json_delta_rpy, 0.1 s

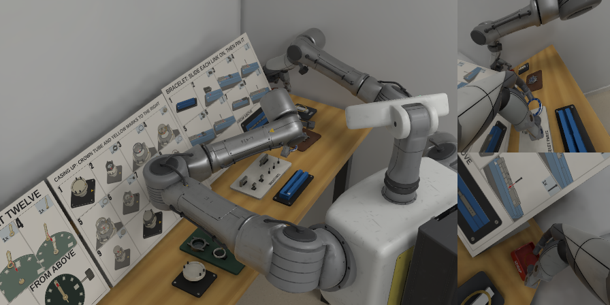R 858 -377 41, 12 -16 -98, 79 61 0, 15, tips 16 29 122, 18 72 124, 7 48 72, -11 45 64. L 539 -157 83, 1 -1 -100, -59 81 -2, 23, tips 15 -22 123, 18 -74 123, 7 -48 68, -11 -47 60. Base. Camera -513 848 1120, 65 -49 -59, -60 -80 0

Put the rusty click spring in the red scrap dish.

{"right": {"position": {"x": 5.5, "y": 1.7, "z": -1.7}, "grip": 0.00}, "left": {"grip": 0.08}}
